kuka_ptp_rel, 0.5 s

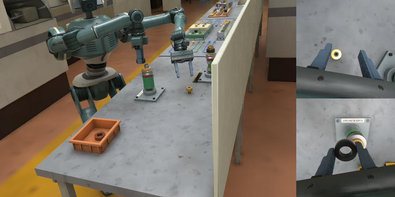R joints 101 2 -81 73 -80 102 -153, 453 55 211, -2 0 -100, -73 68 1, 45. L joints 104 57 -111 102 -97 43 19, 571 230 109, 54 -30 -79, -50 -87 0, 57. Torso joints 366. Base. Camera 1579 -593 617, -78 46 -43, 55 83 -11

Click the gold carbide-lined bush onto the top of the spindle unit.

R: PTP_REL {A1 -0.85, A2 -4.27, A3 -0.63, A4 -3.11, A5 -0.84, A6 -1.43, A7 -0.93}
R: GRIP(35.7)
L: PTP_REL {A1 -4.51, A2 -0.77, A3 -0.60, A4 -3.74, A5 -0.83, A6 -4.22, A7 -2.47}
